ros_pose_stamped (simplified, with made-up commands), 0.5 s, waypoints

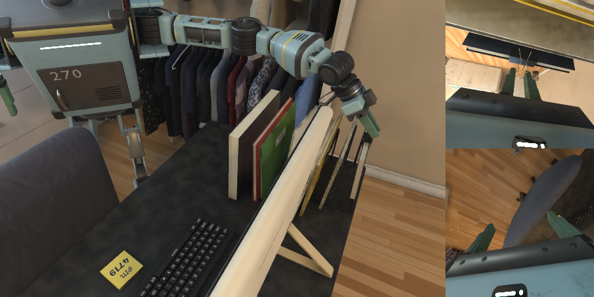R 448 -172 359, 0 0 -100, 0 100 0, 110. L 613 785 236, 46 48 -75, -72 70 0, 19. Camera 1171 187 716, -76 22 -61, 28 96 0
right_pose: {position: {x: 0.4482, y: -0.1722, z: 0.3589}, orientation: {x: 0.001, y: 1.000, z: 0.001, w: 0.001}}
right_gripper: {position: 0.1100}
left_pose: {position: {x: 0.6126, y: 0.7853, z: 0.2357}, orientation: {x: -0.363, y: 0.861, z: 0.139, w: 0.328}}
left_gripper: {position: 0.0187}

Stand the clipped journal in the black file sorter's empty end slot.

right_pose: {position: {x: 0.4480, y: -0.1724, z: 0.3594}, orientation: {x: 0.001, y: 1.000, z: 0.001, w: 0.001}}
left_pose: {position: {x: 0.6134, y: 0.7865, z: 0.1941}, orientation: {x: -0.365, y: 0.865, z: 0.135, w: 0.316}}
left_gripper: {position: 0.0098}
